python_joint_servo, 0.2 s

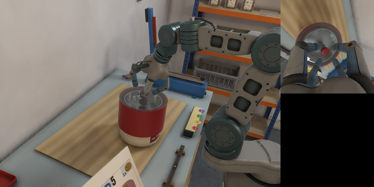R joints -22 34 -19 123 15 52 53, 528 -69 239, 34 -24 -91, 13 -94 30, 58, tips 0 -39 157, 39 0 158, 0 38 157, -38 0 157. Torso joints 555. Base. Camera 272 756 695, 28 -83 -49, -93 -36 9
arm.servo_j([-0.386, 0.599, -0.328, 2.138, 0.268, 0.911, 0.923])
arm.gripper.move(0.058)
arm.move_thumb(0.000, -0.039, 0.157)
arm.move_index(0.039, 0.000, 0.158)
arm.move_middle(0.000, 0.038, 0.157)
arm.move_ring(-0.038, 0.000, 0.157)
torso.move(0.555)
base.move(0.000, 0.000, 0.000)

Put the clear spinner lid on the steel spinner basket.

arm.servo_j([-0.438, 0.613, -0.426, 2.103, 0.370, 0.948, 0.850])
arm.gripper.move(0.085)
arm.move_thumb(0.000, -0.052, 0.157)
arm.move_index(0.053, 0.000, 0.157)
arm.move_middle(0.000, 0.052, 0.157)
arm.move_ring(-0.052, 0.000, 0.157)
